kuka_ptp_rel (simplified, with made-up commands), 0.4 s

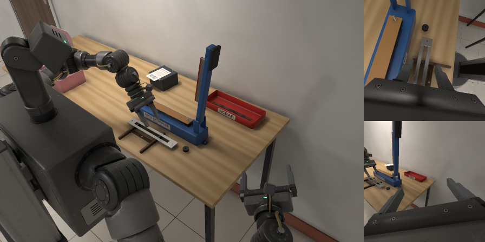R joints -23 42 61 129 -59 18 -129, 400 -451 1029, 84 54 -7, 53 -78 32, 110. L joints 78 42 -80 114 -63 4 -108, 480 124 873, 1 -56 -83, -100 -2 0, 55. Torso joints 663. Base. Camera -133 -679 1683, 54 55 -64, 67 -74 -6

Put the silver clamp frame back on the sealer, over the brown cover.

R: PTP_REL {A1 0.06, A2 0.04, A3 -0.08, A4 0.03, A5 0.02, A6 -0.09, A7 0.05}
L: PTP_REL {A1 -1.99, A2 0.65, A3 -0.68, A4 -0.92, A5 1.18, A6 -0.94, A7 -2.54}
